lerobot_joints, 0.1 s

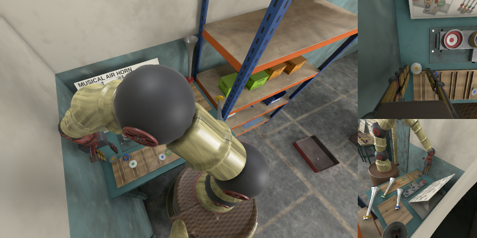R joints -49 7 30 97 0 46 45, 371 395 70, -1 0 -100, 7 -100 0, 51. Torso joints 99. Camera 36 170 774, 47 -20 -86, -39 -92 0
{"j1.pos": -49.0, "j2.pos": 6.9, "j3.pos": 29.6, "j4.pos": 97.5, "j5.pos": 0.3, "j6.pos": 46.2, "j7.pos": 44.7, "grip.pos": 39, "t1.pos": 99.0}

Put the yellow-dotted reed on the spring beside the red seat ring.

{"j1.pos": -49.1, "j2.pos": 8.3, "j3.pos": 30.9, "j4.pos": 97.4, "j5.pos": 1.1, "j6.pos": 43.4, "j7.pos": 44.5, "grip.pos": 39, "t1.pos": 99.1}
